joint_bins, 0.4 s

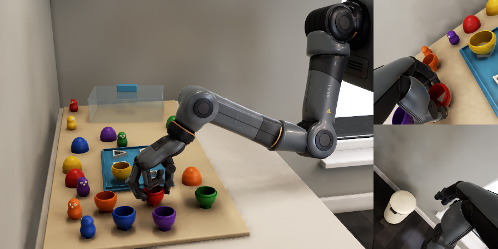R joints 3 0 -18 144 -11 -111 12, 428 -183 991, 0 0 -100, 100 0 0, 96, tips 17 -13 122, 29 106 123, 6 107 125, -18 107 121. L joints -17 11 85 108 13 -80 9, -24 730 870, -1 0 -100, 1 -100 0, 41, tips 16 -17 123, 26 -76 124, 6 -74 124, -13 -40 62. Torso joints 651. Base. Camera -968 1015 1386, 88 -34 -34, -36 -93 -1

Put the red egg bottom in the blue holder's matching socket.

128 128 128 128 128 128 128 255 128 128 128 128 128 128 128 128 128 128 128 128 128 136 127 136 129 113 131 70 128 128 128 128 128 128 128 128 127 128 127 126 128 128 128 128
